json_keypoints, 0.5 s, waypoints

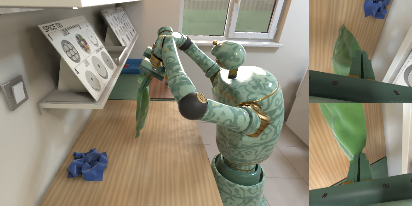R 583 -101 327, 46 0 -89, 89 1 46, 2. L 582 113 326, 46 -1 -89, 89 1 46, 2. Base. Camera 513 913 676, 2 -88 -47, -100 -3 2
{"right": {"points": [527.0, -101.4, 433.5, 573.0, -101.6, 322.2, 592.2, -101.4, 332.2]}, "left": {"points": [527.4, 113.3, 432.5, 592.0, 112.7, 330.9, 572.8, 112.6, 320.9]}, "base": [0.0, 0.0, 0.000]}

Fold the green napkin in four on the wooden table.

{"right": {"points": [532.9, -101.9, 433.7, 579.1, -102.0, 322.3, 599.8, -101.8, 333.3]}, "left": {"points": [533.2, 113.9, 432.7, 598.9, 113.2, 331.7, 578.9, 113.1, 321.2]}, "base": [0.0, 0.1, 0.000]}
